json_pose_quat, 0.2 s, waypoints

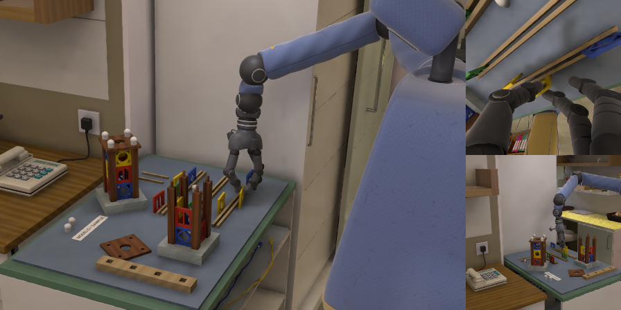R 702 -345 67, -8 19 -98, -37 -92 -15, 22, tips 0 -12 176, 15 57 178, -15 8 177. Base. Camera -287 1128 930, 53 -75 -39, -81 -58 4
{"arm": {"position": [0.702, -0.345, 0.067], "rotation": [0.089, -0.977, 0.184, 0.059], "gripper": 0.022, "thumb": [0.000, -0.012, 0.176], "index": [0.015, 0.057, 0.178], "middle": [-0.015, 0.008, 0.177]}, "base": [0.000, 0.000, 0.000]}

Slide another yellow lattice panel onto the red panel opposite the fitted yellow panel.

{"arm": {"position": [0.700, -0.342, 0.115], "rotation": [0.087, -0.978, 0.181, 0.061], "gripper": 0.008, "thumb": [0.000, -0.009, 0.175], "middle": [-0.015, 0.003, 0.175]}, "base": [0.000, 0.000, -0.001]}
